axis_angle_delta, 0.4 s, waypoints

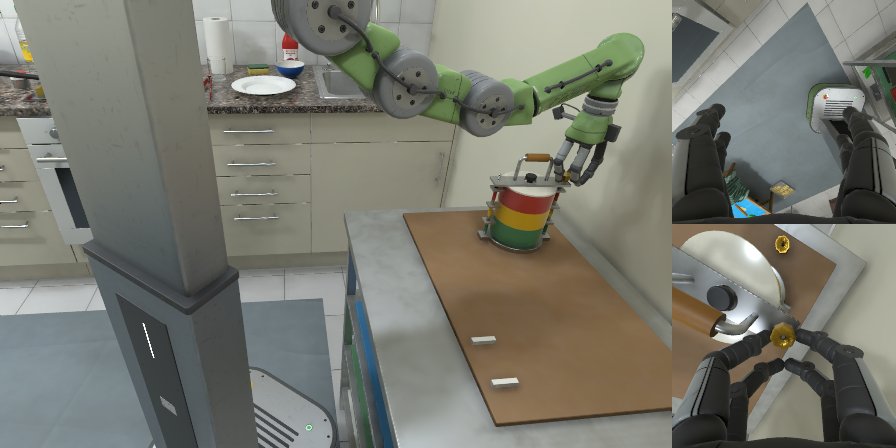R 559 -550 188, 0 0 -100, 92 -38 0, 23, tips 18 -20 147, 18 19 147, -18 7 143, -18 -7 143. L 325 477 195, 0 0 -100, 0 -100 0, 126, tips 18 74 147, 18 -74 147, -18 -74 147, -18 74 147. Base. Camera -460 -579 629, 70 44 -56, 55 -83 3

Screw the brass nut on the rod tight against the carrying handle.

right position: 1.5 0.1 0.0; rotation: 0.00 -0.01 1.00 50.0; gripper: 3.4; thumb: 0.0 -0.6 0.0; index: 0.0 0.6 0.0; middle: 0.0 1.1 0.1; ring: 0.0 -1.1 0.1
left position: 0.0 0.0 0.0; rotation: -0.19 -0.98 0.03 0.1
base: 0.0 0.0 0.0
